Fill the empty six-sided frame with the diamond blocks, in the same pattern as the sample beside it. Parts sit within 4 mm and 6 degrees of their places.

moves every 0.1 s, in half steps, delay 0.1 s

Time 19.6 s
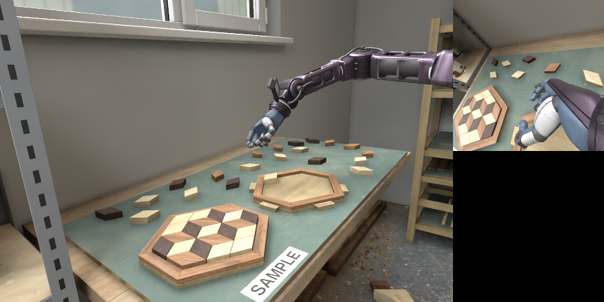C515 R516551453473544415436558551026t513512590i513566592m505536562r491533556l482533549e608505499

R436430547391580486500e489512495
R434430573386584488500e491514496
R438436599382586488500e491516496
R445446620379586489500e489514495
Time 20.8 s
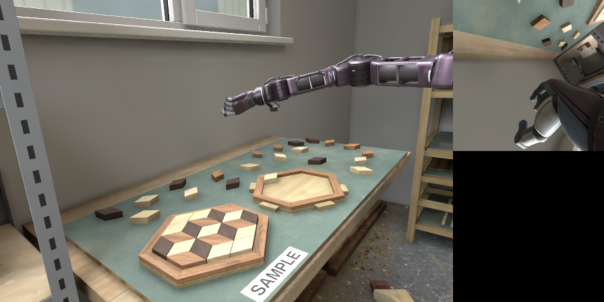C515 R499535528435499576431543442026t513512590i513566592m505536562r491533556l482533549e609510500

R563566581412570505500
R564564561419566503500
R561560540426560502500
R554554526434554504500
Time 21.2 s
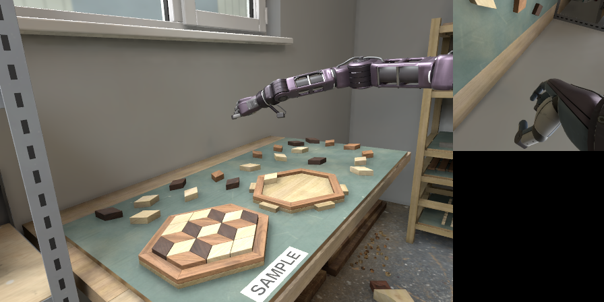C515 R513549544475548584407511465026t513512590i513566592m505536562r491533556l482533549e610512501

R548546516441548503500e491504496
R541540506450540503500e491500496
R535532501457532502500e491500496
R527524499466526502500e490504493
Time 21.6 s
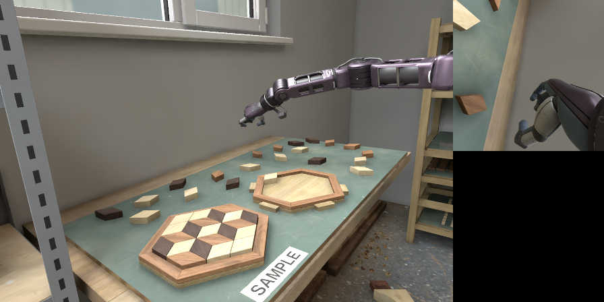C515 R522559546497578563400501495026t513512590i513566592m505536562r491533556l482533549e610513501

R519516498475518501500
R512510497487512500500
R510506498494506499500
hold
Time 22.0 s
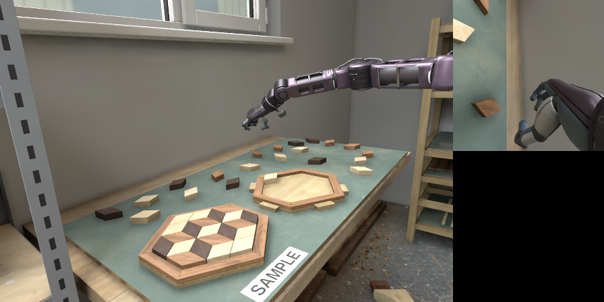C515 R525563545503586550400500507026t513512590i513566592m505536562r491533556l482533549e610513501

hold
hold
R502510501
R503524499
R503544499499498502500
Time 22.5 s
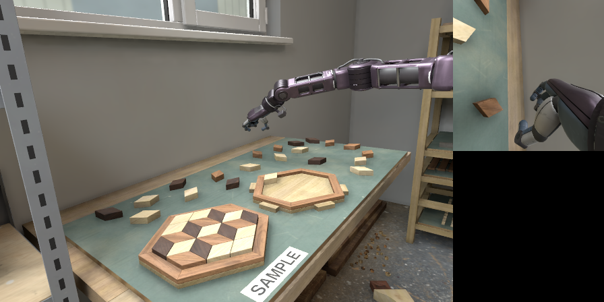C515 R525564545504587550400500507026t513512590i513566592m505536562r491533556l482533549e610514501

R504558500
R504564500
R504558500
R504540500
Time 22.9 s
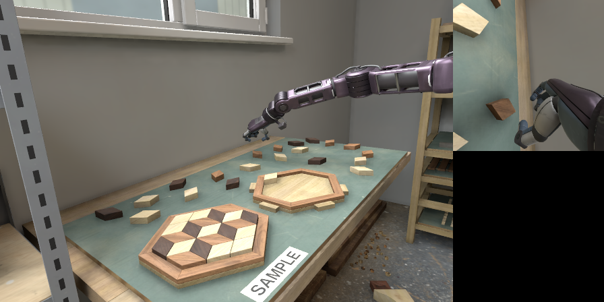C515 R525575545503587550400500506026t513512590i513566592m505536562r491533556l482533549e609519500

R503524499
R503510499
hold
hold
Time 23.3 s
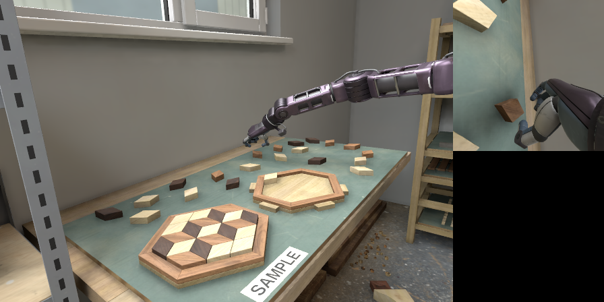C515 R525580545503587550400500506026t513512590i513566592m505536562r491533556l482533549e607522499

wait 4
R505500498
hold
hold
hold
R507514499500502500500
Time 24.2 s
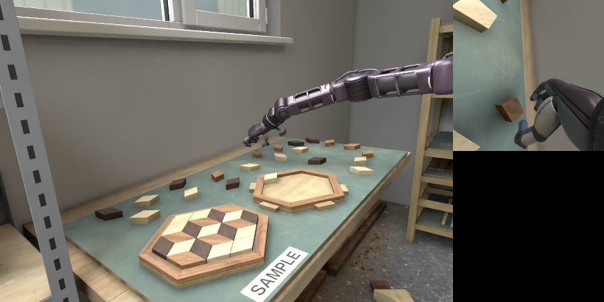C515 R525580545503587550400500506026t513512590i513566592m505536562r491533556l482533549e608522499

R509526500501506498500
R506534501
R504534500
R505526498
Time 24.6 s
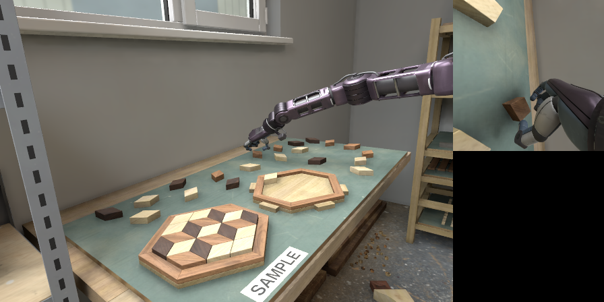C515 R526585545505586550400501509026t513512590i513566592m505536562r491533556l482533549e606524498

R505518498
hold
hold
hold
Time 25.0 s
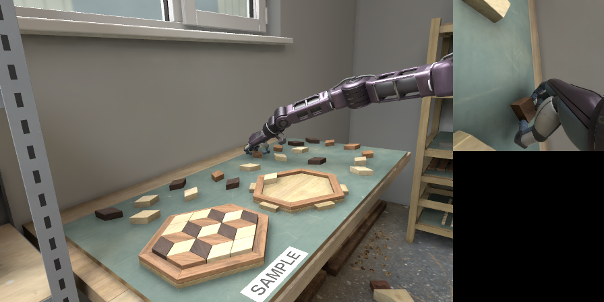C515 R526588545505586550400501509026t513512590i513566592m505536562r491533556l482533549e605526497

Rt500505500i500495500l501499501
hold
Ri501495500
Rt500498500i500499499
Rt500501499i500496498m500500499r500501499l500500499
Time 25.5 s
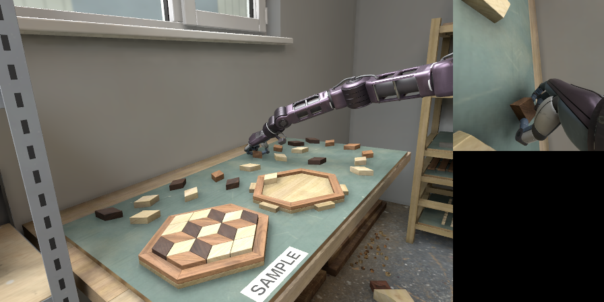C515 R526588545505586550400501509021t513515591i514563592m505536562r491533556l482532550e605526496

Rt501504499i501494498m500500498r500500497l500500498
R504498500t501506499i501494498m500500497l501500498
R504488500m500500497l501500498
R505472498t500507499i501493499m500500497r500500498l501500498
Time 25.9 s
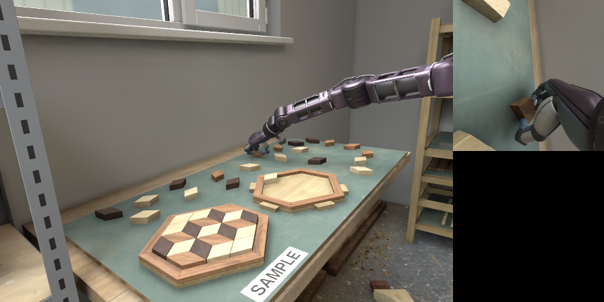C515 R526587545505586550400501509021t514515590i514561591m505536560r491533554l482532548e605526496

R506450487499494502500m500500497r500500498e515462516
R507436470499488502500r500500498l500500498
R512442433500480500500m500500497r500500498l500500498
R514460396500474500500
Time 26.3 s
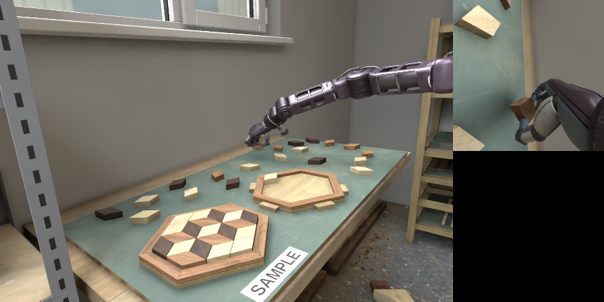C515 R526577541502587550400500503020t513516591i514561592m505536556r492533551l482533546e610519500

R515480374500472500500i501492497m500500498r500500498l500501498
R515492370498472499500
R515500370498472499500m500501499r500501498
R513502369498470499500e500498500
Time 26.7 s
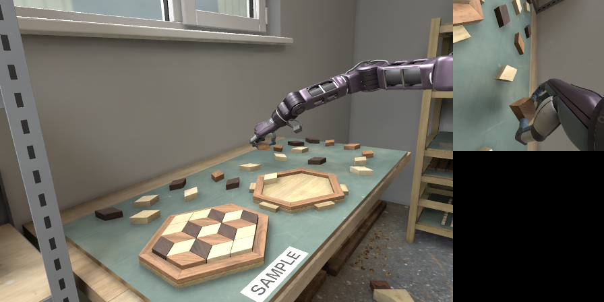C515 R528573516492586550401500484020t513516591i514561592m505536554r492533549l482533544e619515506

R515504370498470499500e491500496
R513504369498472499500e479498492
R513504369498472499500
R515502370498472499500
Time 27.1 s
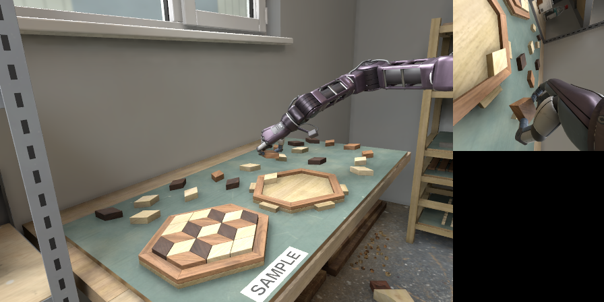C515 R530573489482586547406500465021t513516591i514561592m505537553r492534548l482534544e619515506

R514500372498470499500
R514502372497472501500
R513502371497472501500e446502470
R514502372498472499500
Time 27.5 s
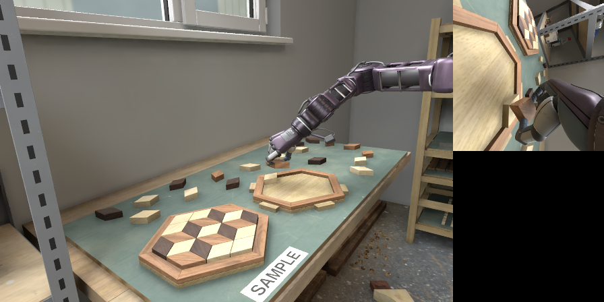C515 R532573463473587542415500447021t513516591i514561592m505537553r492534548l482534544e613516503

R515504374498470499500
R515510385500472500500
R512516404500474500500
R508524431500478500500
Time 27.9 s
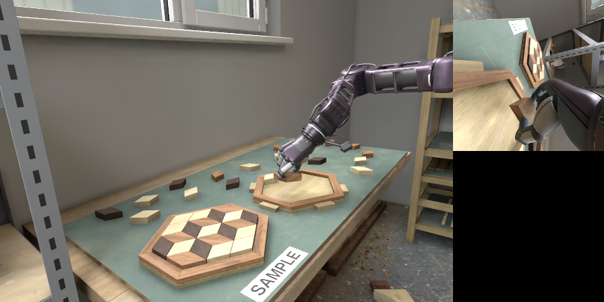C515 R534574438466587536428500431021t513516591i514561592m505537553r492534548l482534544e602517496

R507526461498486499500e475512477
R505522485497492501500
hold
hold
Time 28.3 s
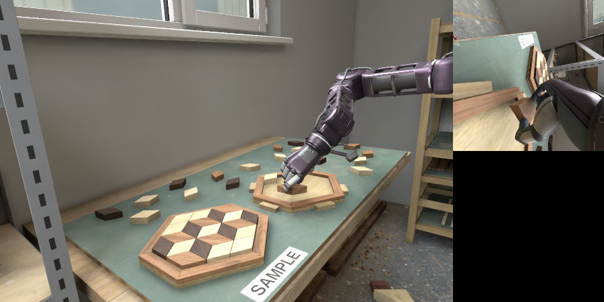C515 R535579430463587532434500425021t513516591i514561592m505537553r492534548l482534544e597520491

hold
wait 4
R501502503
hold
R501500503
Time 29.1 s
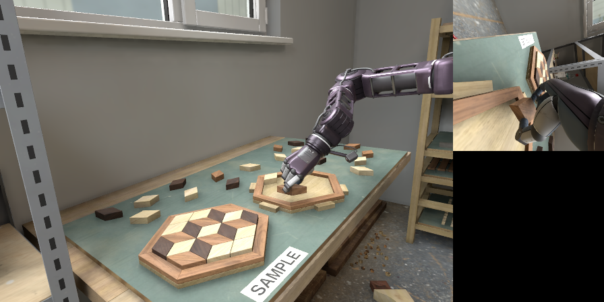C515 R535579430462587532434499425021t513516591i514561592m505537553r492534548l482534544e598520492

hold
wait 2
R503504504501500498500
R503510504503500499500
R501516503
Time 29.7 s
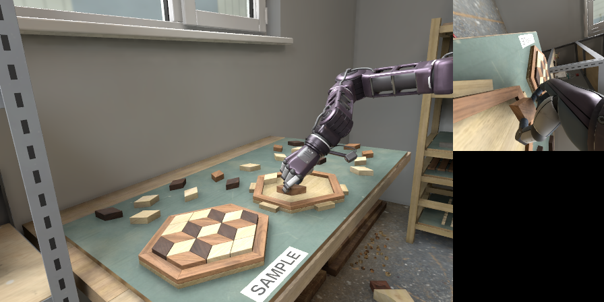C515 R535579431463587532434500425021t513516591i514561592m505537553r492534548l482534544e598520492

R502520501
R502522501
R503520499
R503514499
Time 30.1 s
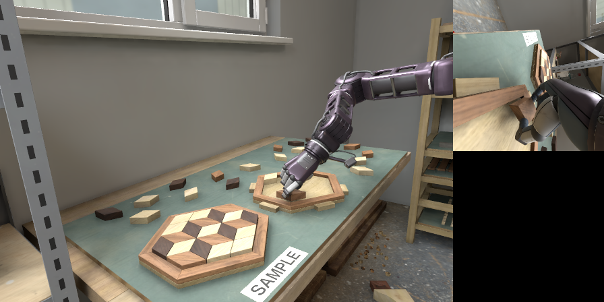C515 R534583431463587533434501425021t513516591i514561592m505537553r492534548l482534544e597523491

R504508497
hold
R501502498
hold
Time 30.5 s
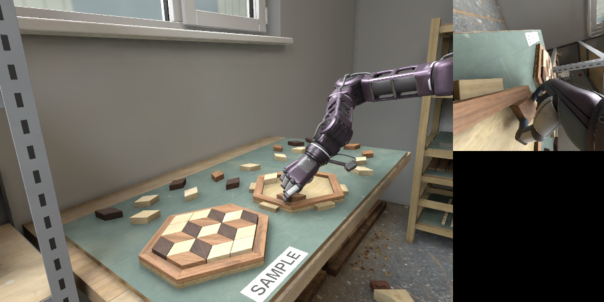C515 R535585430463587533434501425021t513516591i514561592m505537553r492534548l482534544e597524490

hold
Rt500507497i501493498m500501499r500501499l500501499
hold
hold
R504502502t500503499i500496499
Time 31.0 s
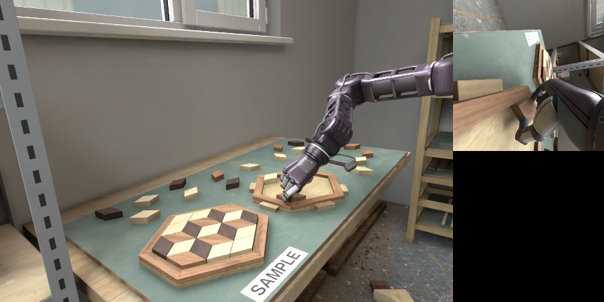C515 R534585430463587533434501425021t513516590i514561592m505538553r492535548l482534543e597524490

Rt500500501i500499500m500499501r500499501l500499501
R502500501t500497500i500502500
R502494501t499495500i500504500
R502484501
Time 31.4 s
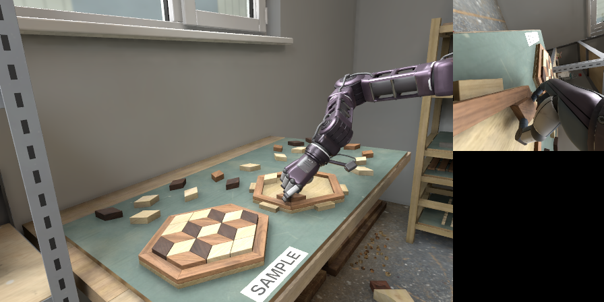C515 R535585430463587533434501425022t514515591i514562592m505537553r492534548l482534544e597524490

R502470505500502500500t500499500m500500501
R505456522500508500500m500499504r500500502l500500502
R507448545500514500500m500499506r500501504
R511458585500522500500m500499506r500500504e540466537
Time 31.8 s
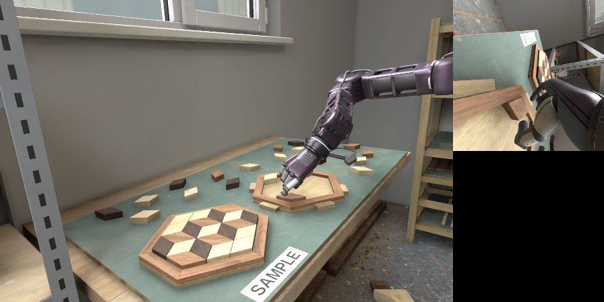C515 R535579431464587534433501426027t513512591i514566592m505537555r492534549l482534544e598521491

R515476618500526500500m500500505r500499503l501499504e558472545
R516490634500530500500r500499502
R516498638500530500500r500500502
R515500636500530500500
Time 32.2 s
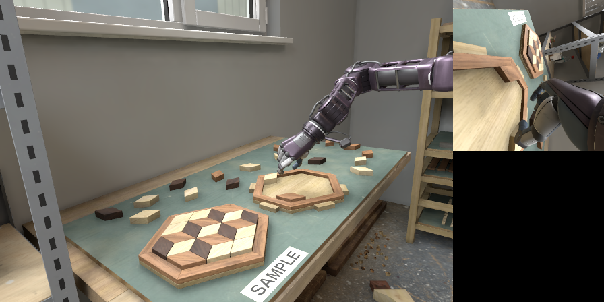C515 R537573452470587539421501438026t513512591i514566592m505536562r492533553l482533548e610515501

R517500637500530500500l500500501
R517500637502532501500r500500501
R516500638502532501500
R514500637502530501500e538492514
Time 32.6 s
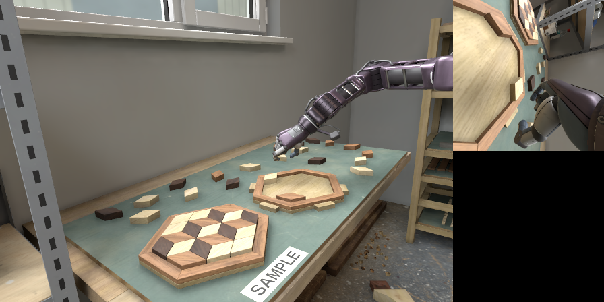C515 R540573480479587545410500457026t513512591i514566592m505536562r492533555l482532550e625515508

R515500636500530500500
R516500634500530500500
R516500638500532500500
R516502638502530501500
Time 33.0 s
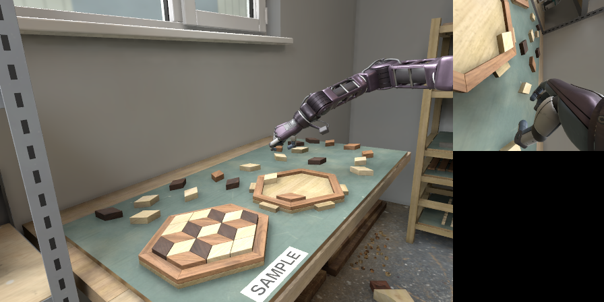C515 R543573507489587548403500477026t513512591i514566592m505536562r492533555l482532550e634515510

R515502636502530501500
R515502636502530501500
R515500636502530501500e471494495
R514504633502530501500e456496490
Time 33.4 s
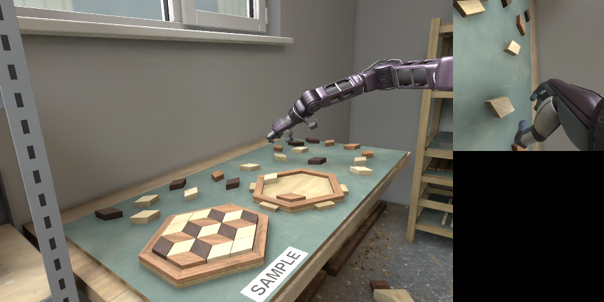C515 R547573535499587550400500498026t513512591i514566592m505536562r492533555l482532550e635515510

R514508624502530501500e444506487
R512522601500528500500
R508530572502522501500
R503530539502514501500
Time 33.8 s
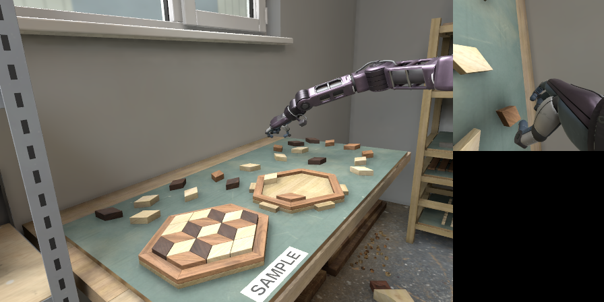C515 R550575560509587549402500518026t513512591i514566592m505536562r492533555l482532550e627516509

R502524514502508501500
R501514503500504500500
hold
R503502499
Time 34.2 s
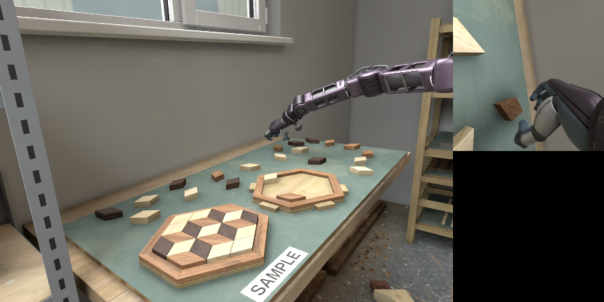C515 R550579565513587548403500526026t513512591i514566592m505536562r492533555l482532550e622519507

hold
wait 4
R503502499
hold
hold
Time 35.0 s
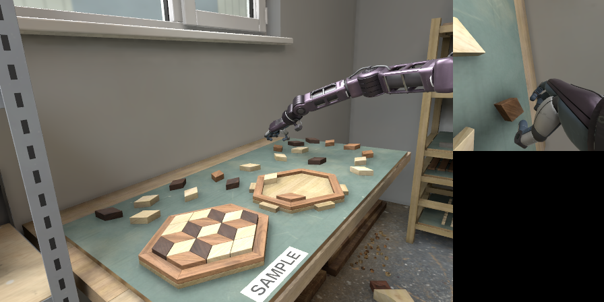C515 R550580565513587548403500526026t513512591i514566592m505536562r492533555l482532550e622519507

R505514498500502500500
R506528496500504500500
R505536498
R503534499
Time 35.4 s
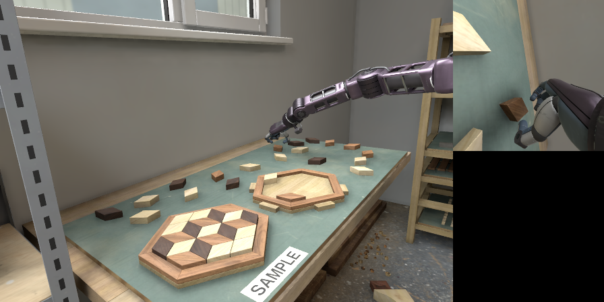C515 R550583564514587548404500527026t513512591i514566592m505536562r492533555l482532550e622520506

R503526499
R504518500
hold
hold
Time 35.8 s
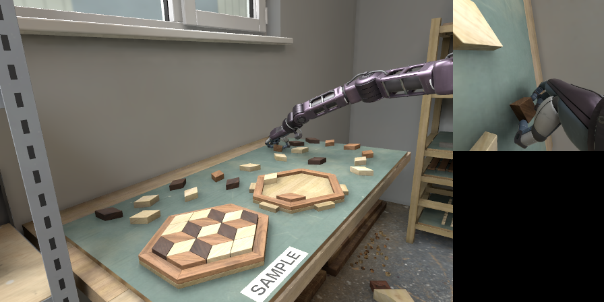C515 R550588565514587548404500527026t513512591i514566592m505536562r492533555l482532550e620523505

hold
Rt500505500i500495500
hold
Ri500495500
Rt500499499i500499499
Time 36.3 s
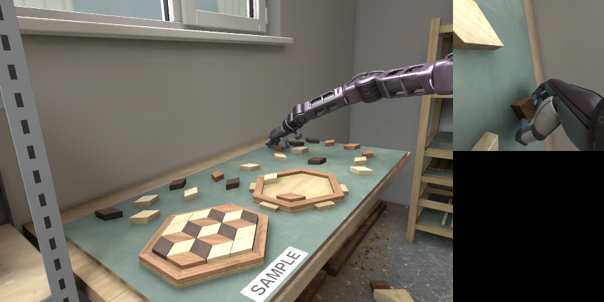C515 R550588565514587548404500527022t513515591i513563592m505536562r492533555l482532550e620523505

Rt500501499i501496498m500500499r500501499
Rt500505499i501494498m500500497r500500498l500500498
R503494499t500507499i501494498r500500497l501500498
R503480499i501493499m500500497
